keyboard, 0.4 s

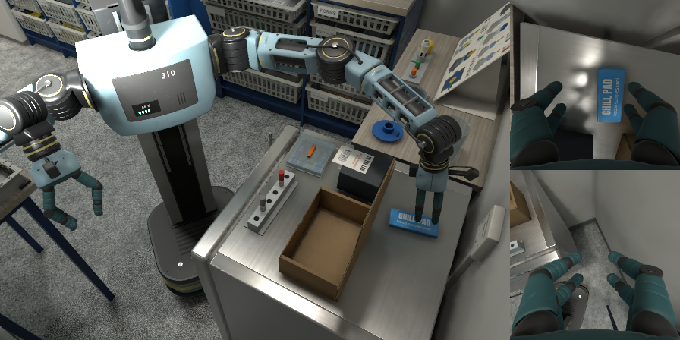R -369 610 413, 34 82 -46, -80 0 -59, 35, tips 19 -25 131, 19 26 131, -19 26 131, -19 -26 131. L 394 784 543, 19 98 -6, -34 0 -94, 89, tips 18 53 131, 19 -53 131, -19 -52 131, -19 53 131. Base. Camera 855, -4 76 64, 100 5 0

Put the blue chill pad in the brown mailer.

-
